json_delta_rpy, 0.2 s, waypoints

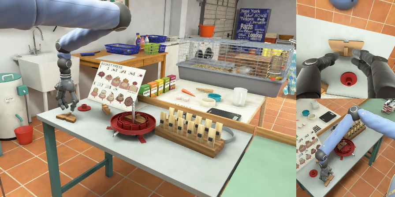R 711 -2 876, 0 0 -100, 11 99 0, 36, tips 0 -30 176, 15 28 178, -15 28 178. Base. Camera -328 -880 1415, 88 32 -34, 35 -93 4

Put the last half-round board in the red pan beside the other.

{"arm": {"position": {"x": -1.7, "y": 0.0, "z": -5.3}, "rotation": {"roll": 0.1, "pitch": 0.1, "yaw": 0.5}, "thumb": {"thumb_x": 0.0, "thumb_y": -0.5, "thumb_z": -0.1}, "index": {"index_x": 0.0, "index_y": 0.1, "index_z": -0.1}, "middle": {"middle_x": 0.0, "middle_y": 0.6, "middle_z": -0.1}}}
